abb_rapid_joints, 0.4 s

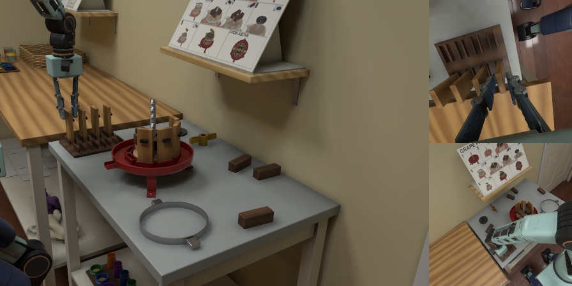R joints -45 17 -8 124 4 39 120, 334 237 117, 0 0 -100, -100 -8 0, 26. Torso joints 295. Base. Camera 19 -1106 550, 51 77 -37, 84 -54 5
MoveAbsJ [-45.4,16.6,-8.4,124.0,4.0,39.4,119.9], vmax, fine, tool0;
g_MoveTo 26.0;
Set_torso [294.8];
Set_base [0.0,0.0,0.0];

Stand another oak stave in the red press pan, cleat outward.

g_MoveTo 0.0;
Set_base [-0.1,-0.1,0.0];
